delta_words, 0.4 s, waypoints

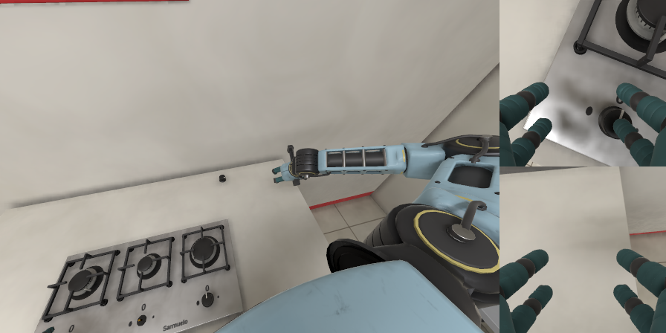R 147 533 437, -8 87 49, 99 0 16, 58, tips 19 -37 131, 19 37 131, -19 37 131, -19 -37 131. L -534 606 -60, -29 87 39, 81 1 59, 58, tips 19 37 131, 19 -37 131, -19 -37 131, -19 37 131. Base. Camera 668, 0 74 68, 100 0 0

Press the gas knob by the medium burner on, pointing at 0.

R right 0 tipaway 0 open 1t500500500i500500500m500501500r500500500 L down 8 tipaway 0 open 1t500500500i500500500m500499500r500500500 B500500500
